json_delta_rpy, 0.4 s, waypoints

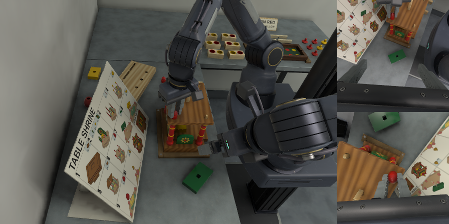R 419 58 999, 0 0 -100, 86 50 0, 19. L 334 274 1124, 16 -50 -85, -95 -31 0, 110. Base. Camera 532 621 1587, -11 -69 -72, -99 6 10

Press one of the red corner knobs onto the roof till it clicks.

{"right": {"position": {"x": 0.0, "y": 0.2, "z": 4.2}, "rotation": {"roll": 0.0, "pitch": 0.0, "yaw": 0.1}, "grip": 0.00}, "left": {"position": {"x": -0.1, "y": 0.0, "z": 0.5}, "rotation": {"roll": 0.1, "pitch": 0.0, "yaw": 0.0}}, "base": {"forward": -0.2, "left": 0.0, "turn_left": 0.0}}
